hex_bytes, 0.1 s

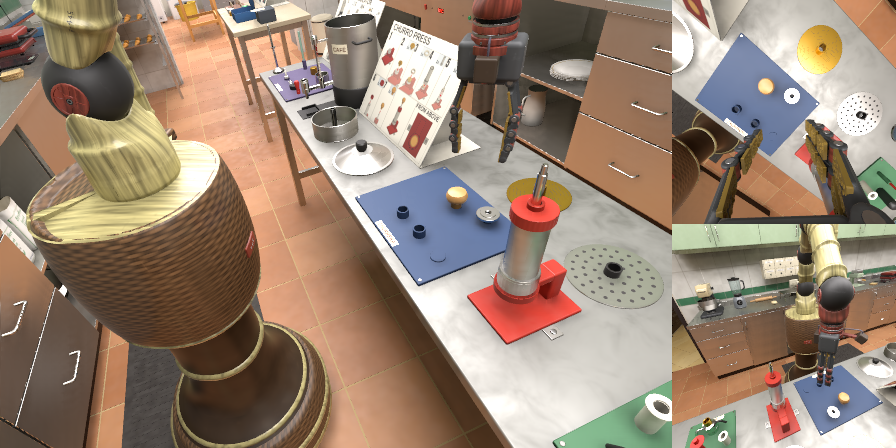R 206 371 607, -1 100 0, 89 1 -45, 69. Base. Camera 584, -9 65 76, 99 14 0

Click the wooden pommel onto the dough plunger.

8AE7A78EF7E88077187A0800800800
